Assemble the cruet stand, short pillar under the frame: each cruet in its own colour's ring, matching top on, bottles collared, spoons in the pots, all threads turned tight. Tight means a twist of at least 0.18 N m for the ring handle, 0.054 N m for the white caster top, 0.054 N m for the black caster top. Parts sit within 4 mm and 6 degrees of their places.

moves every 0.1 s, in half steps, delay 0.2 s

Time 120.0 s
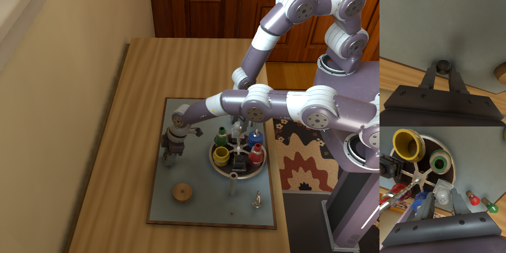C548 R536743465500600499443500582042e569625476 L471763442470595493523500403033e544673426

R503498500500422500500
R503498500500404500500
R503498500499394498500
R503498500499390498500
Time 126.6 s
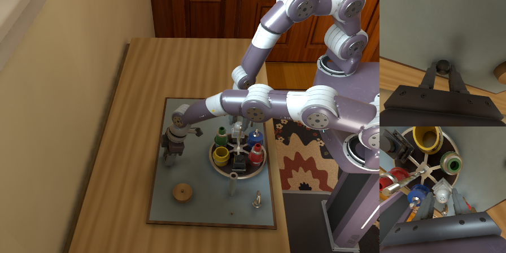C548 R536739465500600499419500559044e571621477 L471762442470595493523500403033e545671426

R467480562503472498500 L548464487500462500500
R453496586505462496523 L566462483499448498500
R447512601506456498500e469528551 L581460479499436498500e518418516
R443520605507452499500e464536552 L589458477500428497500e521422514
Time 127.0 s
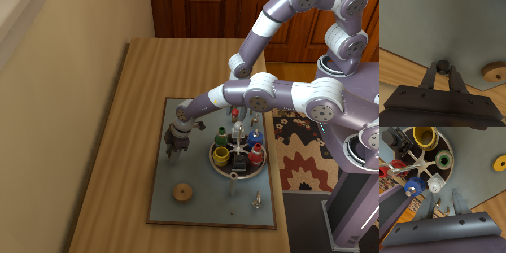C548 R531733474501600501411501546044e569620484 L478756440472595487542501409033e547657428

R439526600508448501500e458544546 L594458476500426497500e526434510
R430532589508442501500e454552539 L595462478499426498500e528446506
R416536567510434503500e450564527 L594464476499426498500e528450503
R406540542511428504500e470538511 L595464475500426497500e529454498
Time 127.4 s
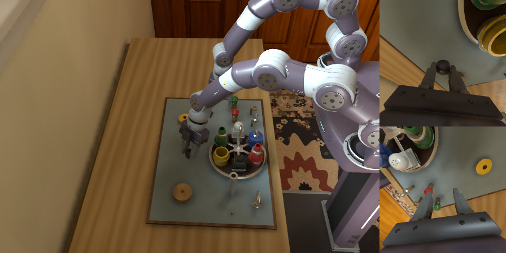C548 R518737496501600506401501511067e561628494 L496747436482595476581501442033e553642430

R400542503511426504500 L597464477500426497500e527454496
R398544469511426504500 L596464479499426498500
R410544454508434507500 L593468479500426497500
R428540458506446508500e477580475 L590472482500430497500e509480493
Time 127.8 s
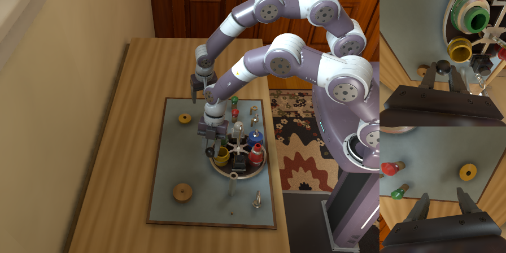C548 R498746502496599512408501461067e550644494 L516740432496595470600501491033e559631429

R453534471505464506500 L582480484500440497500
R476528483501482504500 L565486489499452498500
R491514492500494503500 L542494492499466498500
L525502496500480497500
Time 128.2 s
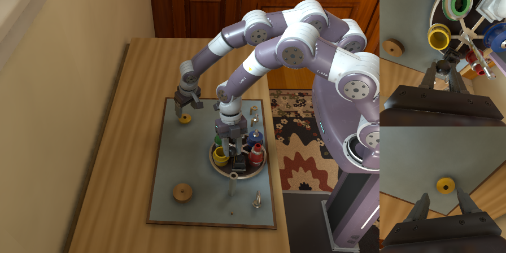C548 R485754495489599513426501433067e547656490 L533735428510595472593501536033e564623427

L512508498
L504508499500498500500
hold
hold
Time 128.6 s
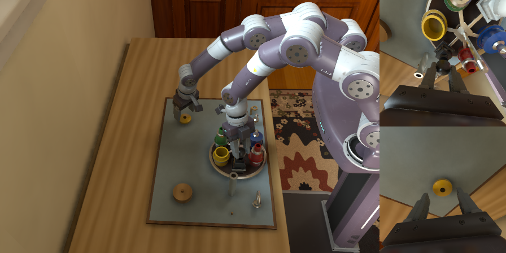C548 R484755494488598513427500432067e546657490 L537736428515595473588499548033e564624427

hold
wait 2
R502504499 L503508498
R502512499 L503518498
R502524499 L503524500
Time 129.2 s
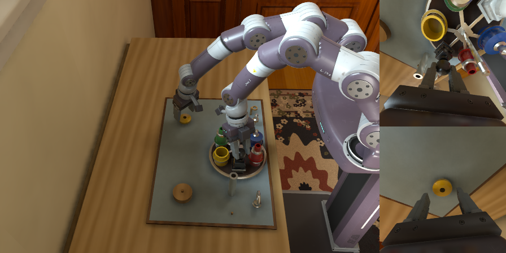C548 R484756494488598513427500432067e546657490 L537737428515595473588500548033e564624427

R502532499 L503524500
R502528499 L502516499
R502516499
R504506499
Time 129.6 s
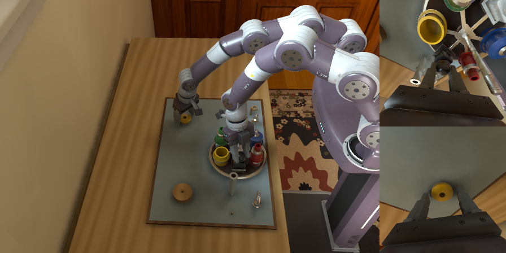C548 R484761494488598513427500432067e546663490 L538742427515595473588500548033e562628428

hold
hold
R502498499501498502470 L502500499501500502511
hold
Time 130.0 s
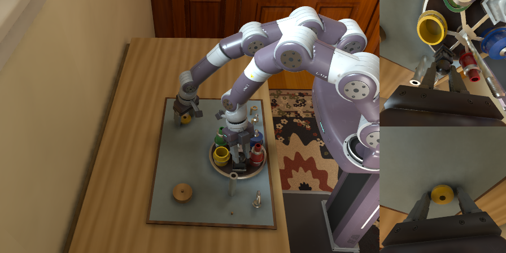C548 R484763494488598513427500432067e546663490 L538742427515595473588500548033e562628428

R502498499500500500500
hold
hold
hold
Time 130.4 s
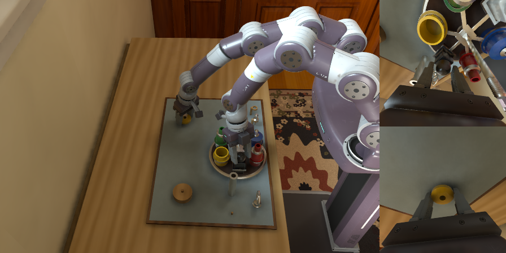C548 R484763494488598513427500431050e546663490 L538742427515595473588500548044e562628427

L501498502507486505500
L501498504515474509503
L501500504517468512500
L502502503516468513500
L500500503517468515500
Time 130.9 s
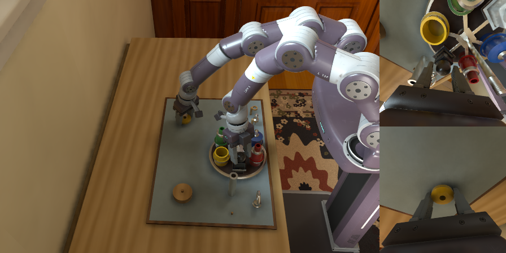C548 R484763494488598513427500431050e546663490 L537742428513597481581500558047e562626424

L500500503517470515500
L498500501515468516500
L498500501512470516500
L500500500507482509500
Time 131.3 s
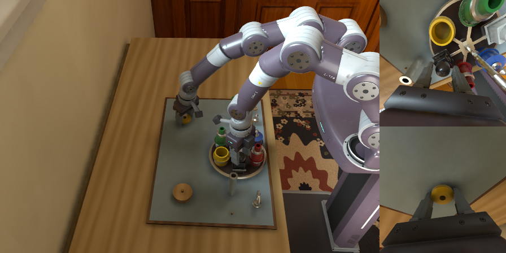C548 R484763494488598513427500431050e546663490 L537742429506600495566500575047e564623420

L503500500502494503500
hold
L503498500
hold
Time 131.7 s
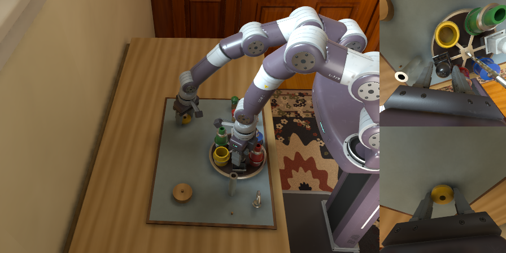C548 R484763494488598513427500431050e546663490 L537743429500600500557500582047e565622419

hold
hold
L500498500
L501496502500500500480
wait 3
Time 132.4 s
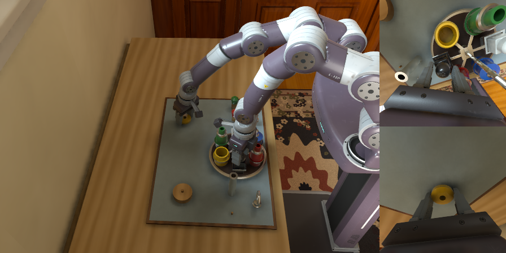C548 R484763494488598513427500431050e546663490 L537742429500600500557500582033e565622419

L502498499500502500492
L502498499500516500500
L502498499500534500500
L502498499500558500500
L502498499500578500500
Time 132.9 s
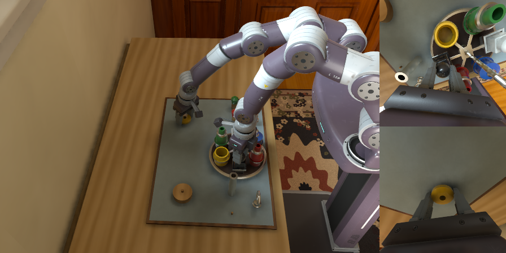C548 R484763494488598513427500431050e546663490 L537742429500600500563500578033e565622419

L503498500500594500500
L503498500500606500500
L502498499500610500500
L502498499500612500500
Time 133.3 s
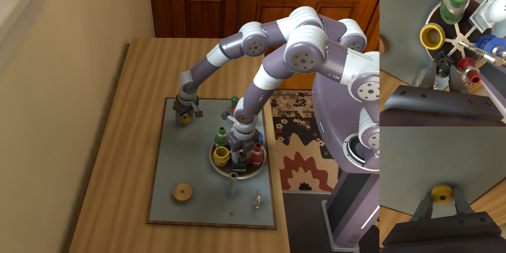C548 R484763494488598513427500431050e546663490 L537742429500600500596500528033e565622419

L502498499500612500500
L503498500498610501500
L503500500498612501500
L502500499500612500500
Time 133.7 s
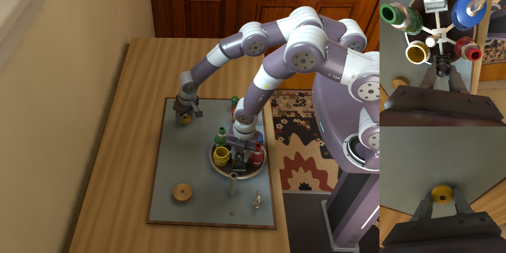C548 R484763494488598513427500431050e546663490 L537743429500600500586500450033e565622419

L502500499500612500500
L502498499500612500500
L503498500498612501500
L503500500500612500500
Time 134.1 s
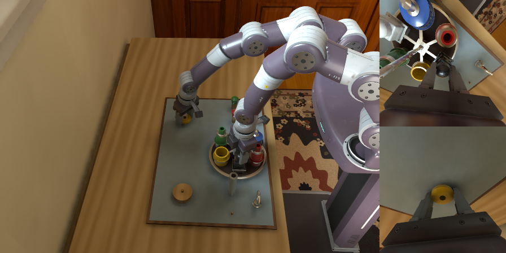C548 R484763494488598513427500431050e546663490 L537743429500600500522500402033e565622419

L503500500500612500500
L503500500500612500500
L503500500500612500500
L503500500500612500500
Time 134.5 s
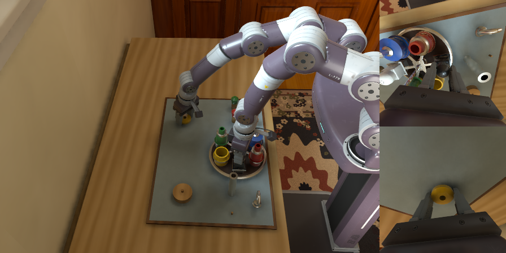C548 R484763494488598513427500431050e546663490 L537743429500600500444500417033e565622419

L503500500500612500500
L503500500500612500500
L503500500500614500500
L503500500500612500500
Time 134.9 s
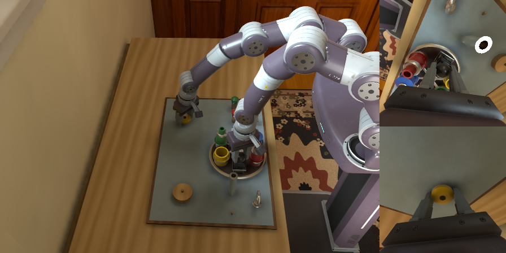C548 R484763494488598513427500431050e546663490 L537743429500600500401500484033e565622419

L503500500500612500500
L503500500500612500500
L503500500500612500500
L503498500500610500500
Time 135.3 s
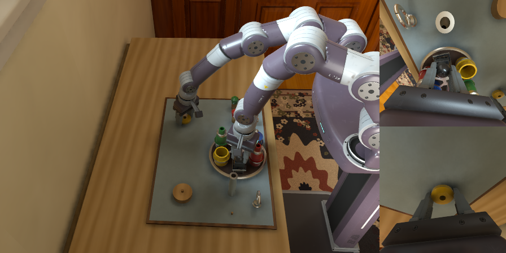C548 R484763494488598513427500431050e546663490 L537743429500600500421500562033e565623419

L503498500500598500500
L503498500500584500500
L502498499500562500500
L502498499500540500510
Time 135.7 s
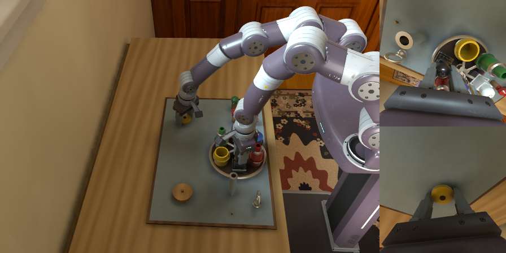C548 R484763494488598513427500431050e546663490 L537743429500600500485500599033e565623419

L502498499500520500500
hold
hold
hold
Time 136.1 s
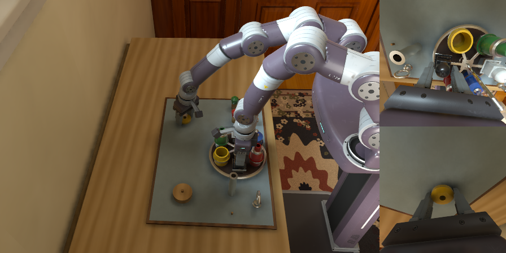C548 R484763494488598513427500431050e546663490 L537743429500600500511500599043e565623419

hold
L503500500500484500500
L503500500500464500500
L503498500500440500500
L500498500500422500500
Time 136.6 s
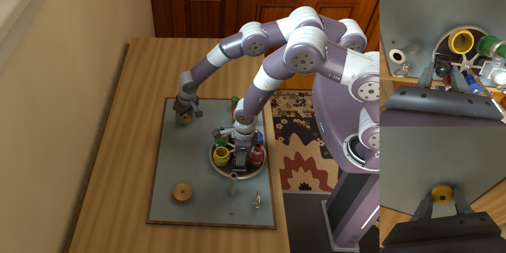C548 R484763494488598513427500431050e546663490 L537743429500600500498500600043e565623419

L500498500500406500500
L502498499500394500500
L503498500501388502500
L503498500501388502500
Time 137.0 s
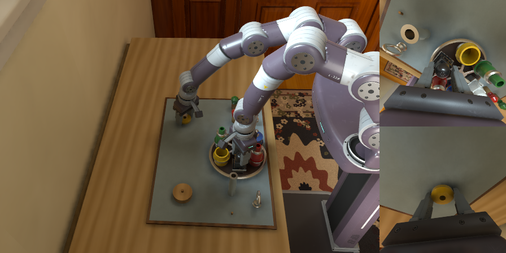C548 R484763494488598513427500431050e546663490 L537743429501600500437501578043e565623419

L503498500502388499500
L502500499502388499500
L502500499500388500500
L503498500500388500500
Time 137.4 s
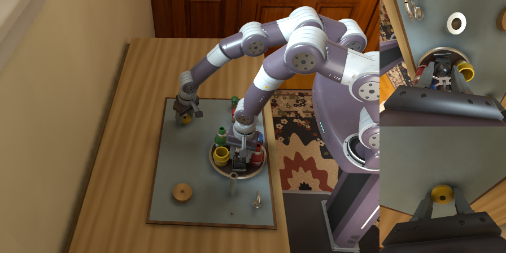C548 R484763494488598513427500431050e546663490 L537743429500600501400500507043e565623419

L501498502500388500500
L500498500500390500500
L502498499502388499500
L502498499502388499500
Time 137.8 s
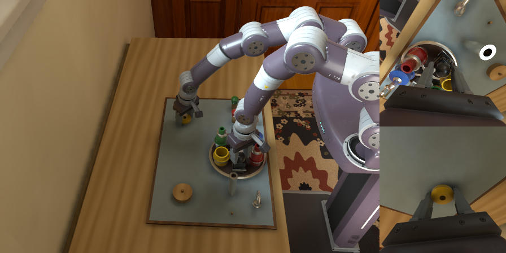C548 R484763494488598513427500431050e546663490 L537743429500600500427500432043e565623419

L502498499500388500500
L503498500500388500500
L503498500500388500500
L502500499500390500500
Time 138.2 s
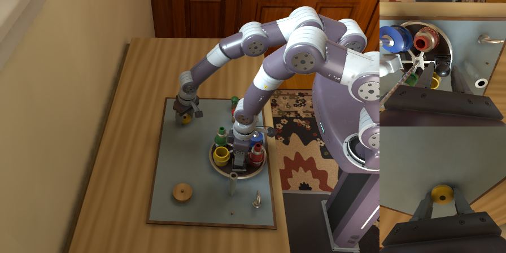C548 R484763494488598513427500431050e546663490 L537743429500600500500500400043e565623419

L500500500501400502500
L503498500501414502500
L503498500500438500500
L502498499500462500489
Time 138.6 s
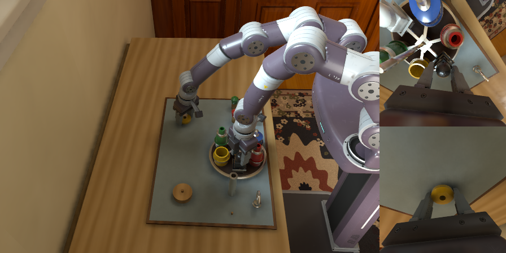C548 R484763494488598513427500431050e546663490 L537743429499600500567500426043e565623419

L502498499500480500500
hold
hold
L501498502500504500500
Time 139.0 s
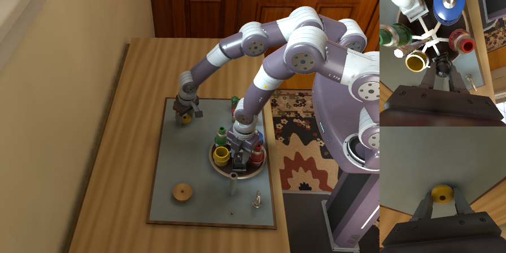C548 R484763494488598513427500431050e546663490 L537743429500600499580500440033e565623419

L501498502500518500500
L502498499500536500500
L502498499500558500500
L502498499500578500500
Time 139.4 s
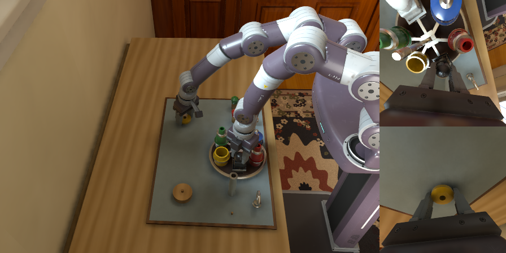C548 R484763494488598513427500431050e546663490 L537743429500600499571500429033e565623420

L503498500500594500500
L503498500500606500500
L503498500500612500500
L502498499500612500500
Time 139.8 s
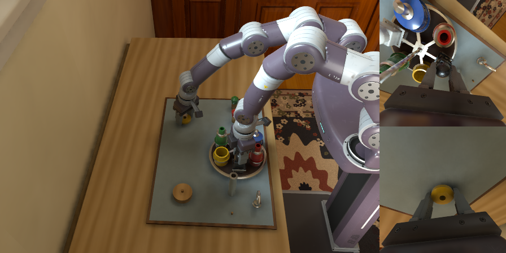C548 R484763494488598513427500431050e546663490 L537743429500600500513500401033e565623419

L502498499500612500500
L503498500500612500500
L503498500498612501500
L501498502498612501500
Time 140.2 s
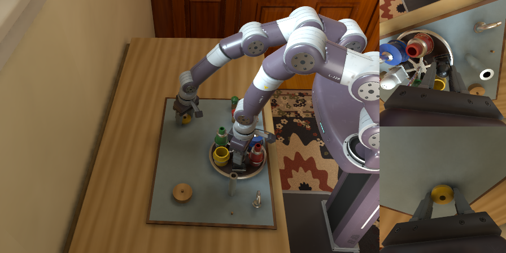C548 R484763494488598513427500431050e546663490 L537743429500600500437501423033e565623419

L500498500500612500500
L502500499500612500500
L502500499500612500500
L503498500500612500500
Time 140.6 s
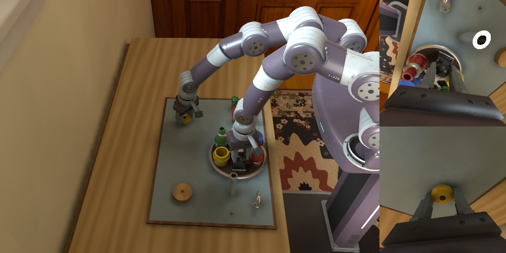C548 R484763494488598513427500431050e546663490 L537743429501600500400501493033e565623419

L503500500501612502500
L503500500501610502500
L502500499498596501500
L502500499498582501500
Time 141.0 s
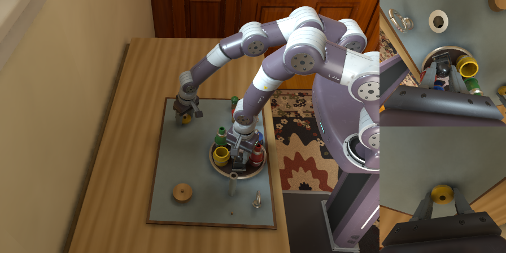C548 R484763494488598513427500431050e546663490 L537744429501600500427500568033e565623419

L503500500500564500500
L503502500500550500500
L503502500501536502500
L503500500501526502500
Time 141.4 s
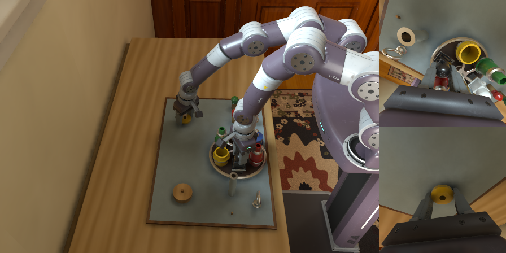C548 R484763494488598513427500431050e546663490 L537744429501600499468501595033e565623420

L502500499500514500500
hold
hold
hold
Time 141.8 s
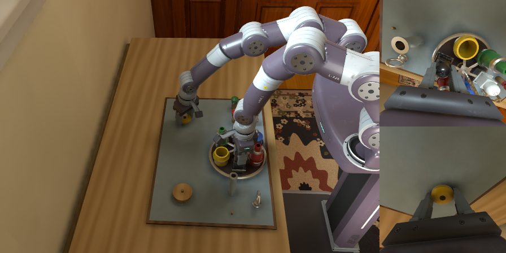C548 R484763494488598513427500431050e546663490 L537744429500600500480500598033e565623419

L503500500500520500495
L503500500500542500500
L503500500500552500500
L500500500500548500500
L500500500500532500500
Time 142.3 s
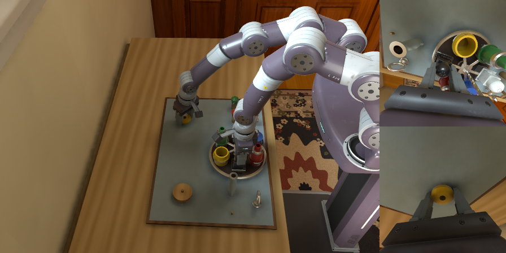C548 R484763494488598513427500431050e546663490 L537744429501600500499500600034e565623419

hold
hold
L503498500500492500500
L501498502500486500511
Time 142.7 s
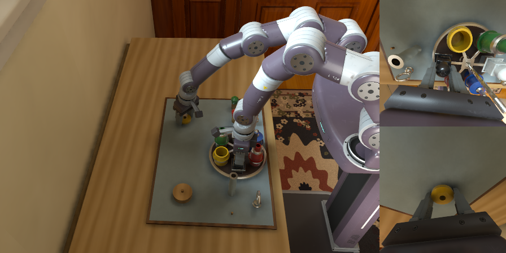C548 R484763494488598513427500431050e546663490 L537744429501600500517500599033e565624419

hold
L502498499501496502500
hold
hold
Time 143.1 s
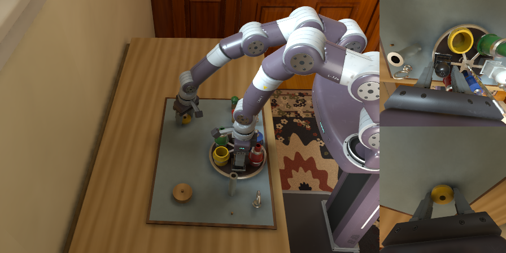C548 R484763494488598513427500431050e546663490 L537744430501600500511500599044e565623419

hold
L503488500
L503478500
L502468499
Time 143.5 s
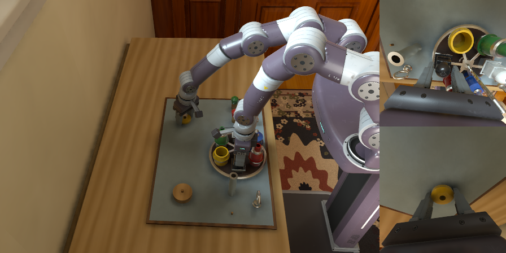C548 R484763494488598513427500431050e546663490 L537744429500600500510500599044e565623419

R502496499 L500464497500498500500
R502488499 L493468495500486500500
R503476498 L484480490500472500500
R506458485 L471484480500450500500
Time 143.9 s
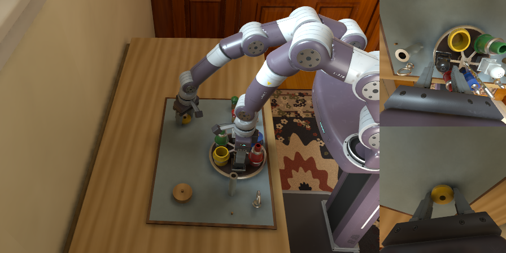C548 R484762494488598513427500431050e546663490 L537737429500600500509500600044e568618418

R511440466 L458484470500430500500
R518434437 L451484465500418500500
R527438412 L449486462500410500500
R534448399 L448486460500408500500
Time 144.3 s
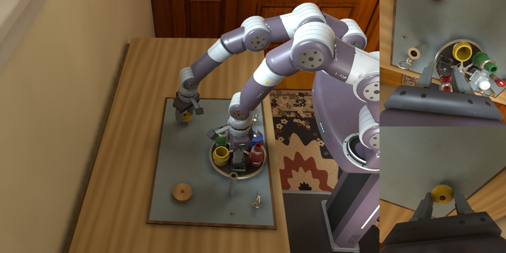C548 R485753489487598513427500431050e548653486 L529734424500600500468500595044e566618414

R540454396 L446486461500408500500
R549456397 L444486462498408501500
R558456403 L447488463498408501500
R568456409 L447488463498406501500
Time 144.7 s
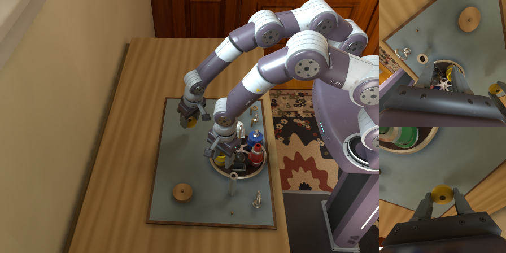C548 R492742468487598513427500431050e554643474 L517731416501600501416500554044e561621408

R578456418 L447488463500406500500
R583466424 L447490463500408500500
R580482431 L447492463498410501500
R564508446 L451498467498416501500
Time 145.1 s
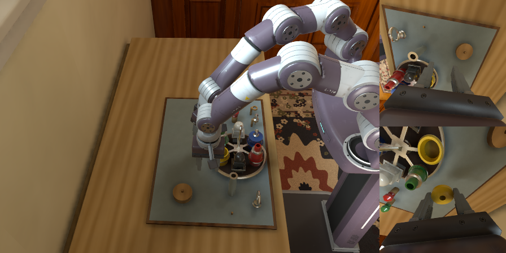C548 R507734449487598513427499431050e564632465 L506729408501600500401501489044e556625404

R547532465 L458502472498428501500
R526538482 L471506482500450503500
R512530493 L483508491501470502500
R504518499 L495504497
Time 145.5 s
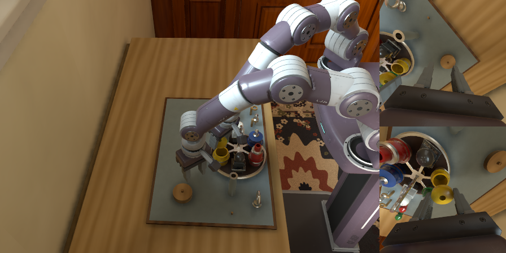C548 R519737439488598513427500431050e568633459 L496729401501600500422501437044e551631400

R504510502 L503500500498496501500
L504498502498500501500
hold
R501498502 L501498502
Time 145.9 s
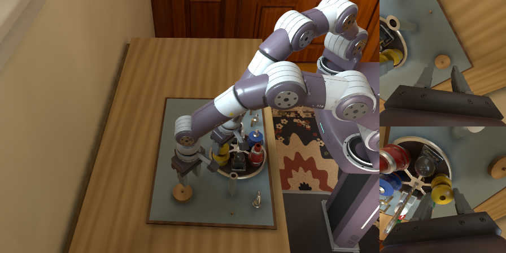C548 R519741438488598513427500431050e568635458 L494730400500600500429500430044e551632400

hold
hold
hold
hold
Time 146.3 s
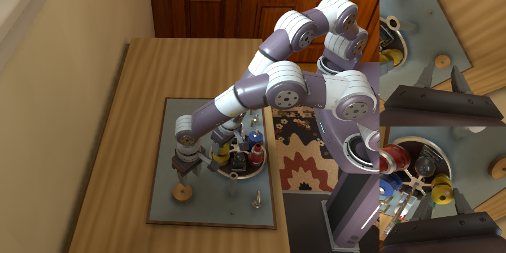C548 R519741439488598513427500431050e568635458 L494730400500600500428500430044e551632400

hold
R502498503 L502496503
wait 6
R502508503
R501518504
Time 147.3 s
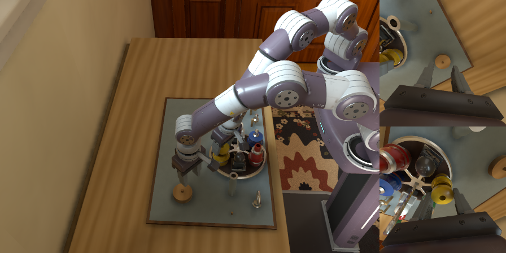C548 R519741439488598513427500431050e568635458 L494730400500600500428500430044e551632400

R501522504
R501518502
R501510502
R503504500498500501511
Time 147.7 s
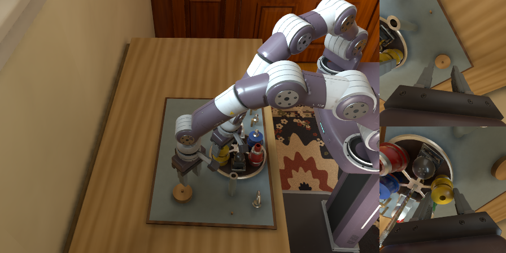C548 R519745439488598513427500431050e566638458 L494730400500600500428500430044e551632400

hold
R502500503500500500500
hold
R501498502
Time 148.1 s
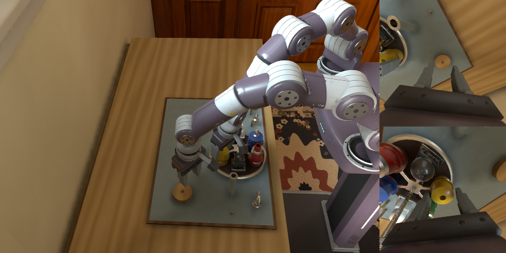C548 R519746439487598512427499431061e566639458 L494730400500600500428500430044e551632400

hold
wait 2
R501494502
R501486502
R502476503
